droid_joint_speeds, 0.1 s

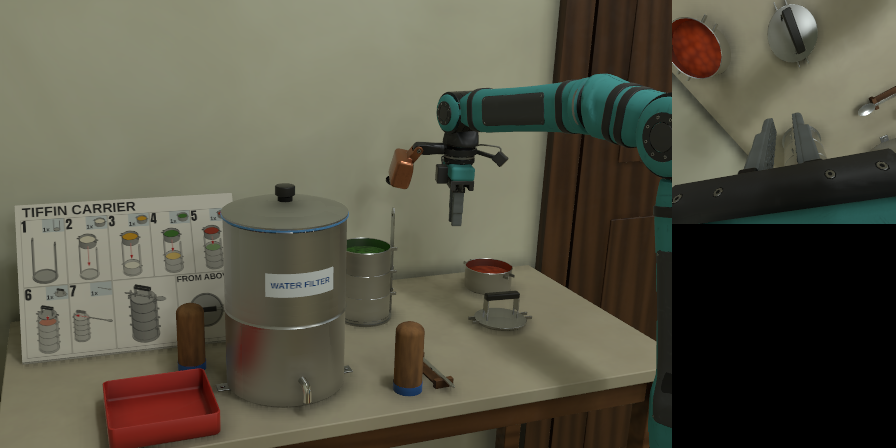R joints -13 4 95 0 80 -65, 687 147 216, 0 0 -100, -98 21 0, 21. Base. Camera -800 772 679, 93 -23 -29, -24 -97 2

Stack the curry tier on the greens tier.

[0.24, 0.18, 0.01, -0.05, -0.16, 0.11, 0.81, 0.000, 0.000, 0.00]
